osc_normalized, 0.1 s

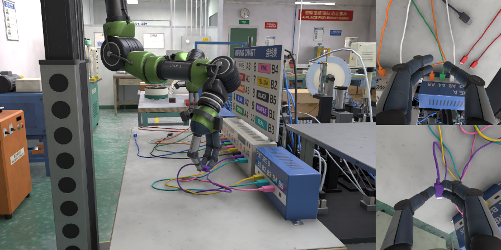R 317 -486 107, -3 6 -100, 72 69 2, 10, tips 0 -13 144, 12 14 146, -12 14 146. L 376 157 134, 0 0 -100, -1 100 0, 19, tips 0 19 145, 12 -18 147, -12 -18 147. Base. Camera 183 -1253 383, 12 97 -22, 99 -12 0

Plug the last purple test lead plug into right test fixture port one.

[0.152, 0.074, 0.007, -0.003, -0.030, 0.215, 0.99, 0.000, 0.000, 0.000, 0.000, 0.000, 0.000, 0.000, 0.000, 0.000, 0.000, 0.000, 0.000, 0.000, 0.000, 0.000, 0.69, 0.000, 0.000, 0.000, 0.000, 0.000, 0.000, 0.000, 0.000, 0.000, 0.000, 0.000, 0.000]
